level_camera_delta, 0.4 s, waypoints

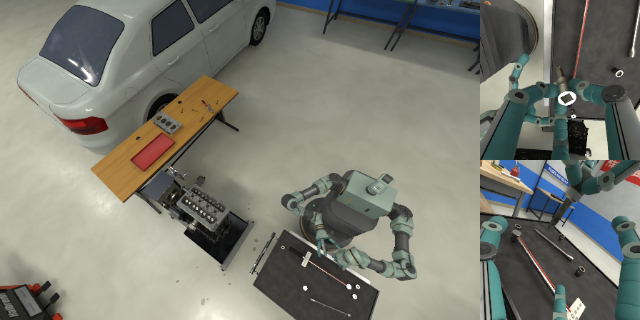R 460 1510 118, 14 0 -99, -99 0 -14, 142, tips 0 -82 147, 70 40 147, -71 41 147. L 486 1419 76, -1 100 -1, 0 -1 -100, 14, tips 0 22 147, 7 -6 144, -12 -6 145. Base. Camera 2515, -7 87 49, 100 9 0

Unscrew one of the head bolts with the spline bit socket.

R502499498500500500500t500499500i500500500m500500500 L578488434484526507511t500463475i479521479m526528473 B500500500
